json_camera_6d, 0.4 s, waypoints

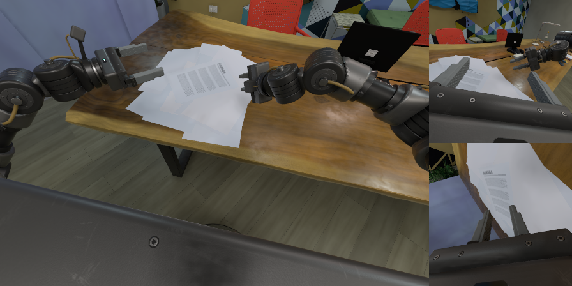R 104 -211 614, -35 -32 88, 22 88 41, 34. L -174 -226 476, 85 -40 34, 52 74 -42, 110. Camera 546, 0 -54 -84
{"right": {"position": [0.104, -0.211, 0.614], "rotation": [0.911, -0.339, 0.235, 0.222, 0.883, 0.414], "gripper": 0.034}, "left": {"position": [-0.174, -0.226, 0.476], "rotation": [0.084, -0.536, -0.840, 0.518, 0.744, -0.423], "gripper": 0.110}}

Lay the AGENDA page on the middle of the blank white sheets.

{"right": {"position": [0.106, -0.211, 0.613], "rotation": [0.911, -0.339, 0.236, 0.222, 0.884, 0.410], "gripper": 0.034}, "left": {"position": [-0.174, -0.226, 0.476], "rotation": [0.084, -0.537, -0.840, 0.518, 0.743, -0.423], "gripper": 0.110}}
